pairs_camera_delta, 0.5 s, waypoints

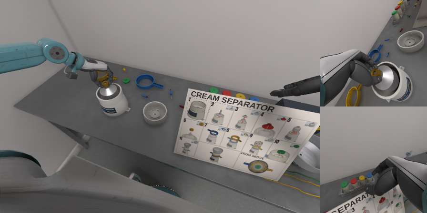R 342 -46 355, -26 3 96, 90 -34 26, 26, tips 15 19 124, 15 75 126, 7 44 74. L -256 -108 600, 0 61 79, -71 56 -43, 22, tips 16 -28 124, 23 -65 125, 6 -66 126. Base. Head 20 53. Camera 591, 0 -60 -80

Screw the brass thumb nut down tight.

R: position x=+0 y=+0 z=+0 grip=-1 thumb thumb_x=+1 thumb_y=+0 thumb_z=+0 middle middle_x=+0 middle_y=-1 middle_z=+0 | L: position x=+0 y=-1 z=+2 rotation rx=+0.1 ry=+30.2 rz=+39.5 grip=-15 thumb thumb_x=-1 thumb_y=-13 thumb_z=-3 index index_x=-1 index_y=+5 index_z=-2 middle middle_x=+0 middle_y=+6 middle_z=-2
